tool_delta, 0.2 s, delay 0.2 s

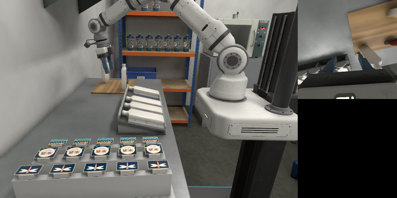R -208 227 1052, 21 98 3, 14 -6 99, 69. Base. Camera 383, 1 35 94, 100 -2 0

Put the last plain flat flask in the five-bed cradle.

R521588495501542509500 B500500500
